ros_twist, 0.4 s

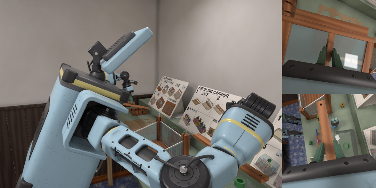R 452 -388 238, 3 52 -86, 100 -5 0, 29. L 456 532 178, 19 -17 -97, 1 -99 17, 17. Base. Camera -56 -852 580, 38 90 -22, 92 -40 0

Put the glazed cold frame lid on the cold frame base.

right_twist: {linear: {x: 0.000, y: 0.000, z: 0.000}, angular: {x: 0.00, y: 0.00, z: 0.00}}
right_gripper: {position: 0.000}
left_twist: {linear: {x: 0.004, y: -0.233, z: 0.052}, angular: {x: -0.04, y: 0.03, z: 0.01}}
left_gripper: {position: 0.000}
cmd_vel: {linear: {x: 0.000, y: 0.000}, angular: {z: 0.000}}
